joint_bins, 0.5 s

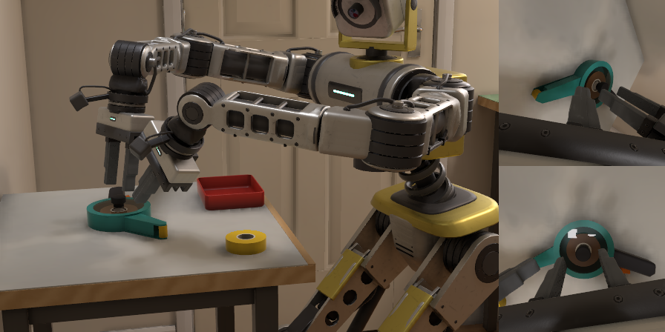R joints 103 4 -94 57 -84 87 -141, 565 0 74, 17 4 -99, 23 -97 0, 50. L joints 91 41 -85 90 -80 57 -121, 553 80 68, 31 -56 -77, 9 -78 61, 0. Torso joints 235. Base. Camera 955 1322 445, -42 -87 -25, -90 44 -2

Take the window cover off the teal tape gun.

125 128 127 128 126 125 128 116 124 125 126 126 125 124 128 0 128 128 128 128
